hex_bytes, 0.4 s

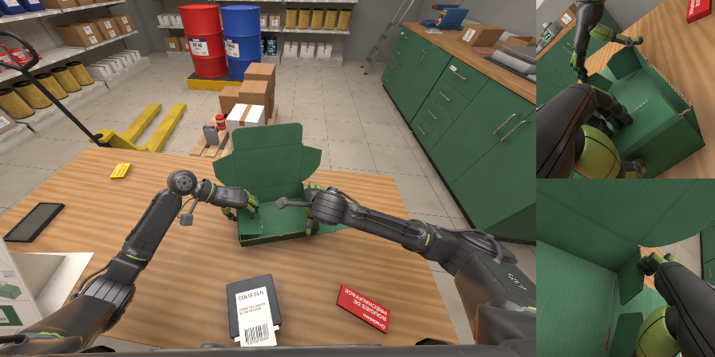R 129 541 335, 1 100 1, 11 -1 99, 96, tips 15 -36 106, 21 130 107, 4 130 108, -12 131 104, -31 125 83. L -79 538 317, 22 98 1, -97 22 -9, 44, tips 15 -16 125, 21 -74 126, 4 -77 125, -13 -71 121, -27 -73 110. Base. Head -1 48. Camera 1414, 0 74 67, 100 0 0

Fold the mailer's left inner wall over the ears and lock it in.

808801843800800800000800800800800800800800800800800800800800800800800800800800800800911800800800800800800800800800800800800800800800800800800800800
